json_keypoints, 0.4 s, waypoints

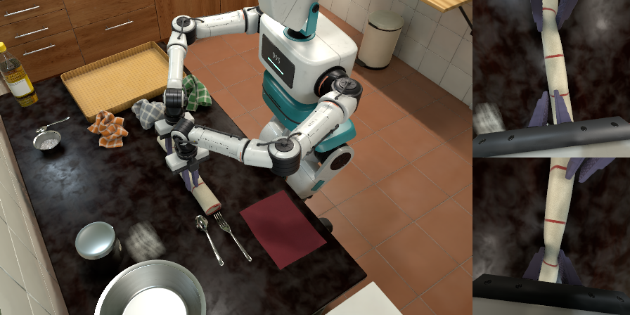R 526 -39 787, 11 1 -99, 99 9 11, 35. L 531 135 812, 0 0 -100, -100 -9 1, 16. Base. Camera 755 910 1897, -29 -57 -77, -89 45 0
{"right": {"points": [513.1, -40.5, 906.1, 498.7, -41.6, 783.8, 552.8, -36.9, 789.6]}, "left": {"points": [532.0, 135.1, 931.9, 513.7, 133.2, 812.0, 549.2, 136.3, 811.8]}, "base": [0.0, 0.0, 0.000]}

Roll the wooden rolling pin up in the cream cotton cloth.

{"right": {"points": [513.8, -41.7, 906.1, 502.4, -42.7, 784.2, 550.5, -38.6, 789.3]}, "left": {"points": [530.6, 134.5, 942.4, 512.8, 133.5, 822.4, 548.2, 136.6, 822.4]}, "base": [-0.1, 0.0, 0.000]}
